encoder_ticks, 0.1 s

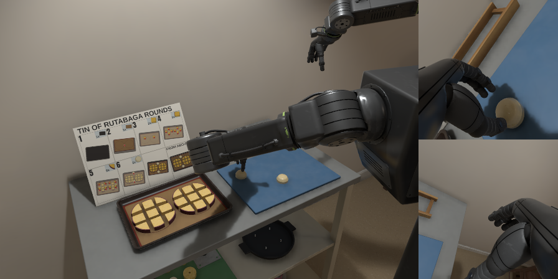R joints 123 12 -110 88 86 -69 77, 568 23 430, 0 0 -100, 100 0 0, 81, tips 13 -10 103, 18 89 104, 3 90 105, -11 90 102, -24 88 86. L joints 42 60 -72 97 29 -45 59, 522 305 65, 0 0 -100, -100 -2 0, 38, tips 13 -14 104, 20 -64 106, 6 -65 105, -9 -34 56, -18 -33 50. Torso joints 864. Base. Camera -444 524 781, 85 -9 -51, -14 -99 -6
3444,2189,793,3053,3027,1266,2929,81,13,-10,103,18,89,104,3,90,105,-11,90,102,-24,88,86,2525,2727,1231,3156,2383,1538,2721,38,13,-14,104,20,-64,106,6,-65,105,-9,-34,56,-18,-33,50,864,0,0,2048

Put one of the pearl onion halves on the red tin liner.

3444,2189,793,3052,3027,1266,2928,81,13,-10,103,18,89,104,3,90,105,-11,90,102,-24,88,86,2520,2725,1232,3152,2374,1544,2727,40,13,-12,104,20,-67,106,6,-67,105,-9,-34,55,-17,-33,49,864,0,0,2048
